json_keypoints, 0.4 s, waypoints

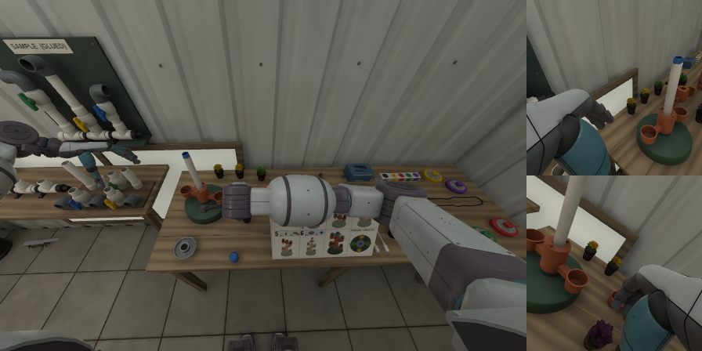R 507 75 172, 0 0 -100, 100 0 0, 70, tips 21 13 153, 30 103 155, 6 103 154. L 613 539 282, -21 -38 -90, -87 50 0, 119, tips 22 14 152, 30 -130 154, 6 -130 154. Base. Camera 133 -4 785, 66 -2 -75, -4 -100 0
{"right": {"points": [506.1, 75.0, 292.1, 461.8, 75.2, 171.9, 551.6, 74.8, 172.3], "thumb": [21.4, 12.9, 153.1], "index": [30.0, 103.2, 154.6], "middle": [5.8, 103.0, 154.4]}, "left": {"points": [639.0, 584.0, 390.7, 553.2, 573.7, 282.1, 673.6, 504.2, 282.7], "thumb": [21.5, 13.7, 151.9], "index": [29.9, -129.7, 153.6], "middle": [5.8, -130.2, 154.5]}, "base": [0.0, 0.0, 0.000]}

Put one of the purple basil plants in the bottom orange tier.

{"right": {"points": [491.8, 45.4, 261.7, 447.3, 45.1, 141.6, 537.1, 44.7, 141.9], "thumb": [20.9, 12.9, 153.1], "index": [29.9, 103.4, 154.6], "middle": [6.0, 102.2, 154.3]}, "left": {"points": [639.1, 584.5, 390.2, 553.2, 574.3, 281.8, 673.5, 504.7, 282.1]}}
